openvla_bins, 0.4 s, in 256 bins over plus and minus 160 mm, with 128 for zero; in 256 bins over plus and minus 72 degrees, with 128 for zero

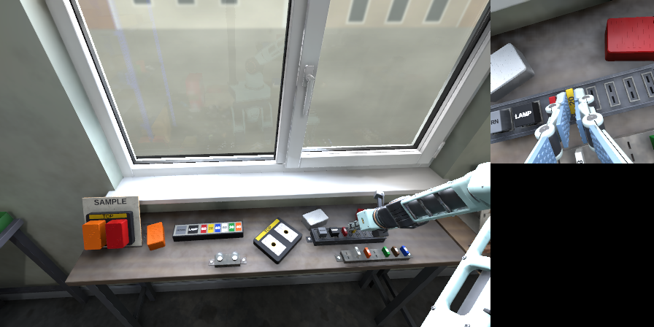R 420 244 835, -2 41 91, 100 -3 4, 8. Base. Camera 777, 0 -80 -60

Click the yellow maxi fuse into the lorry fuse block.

128 134 132 127 128 128 1 128 128 128
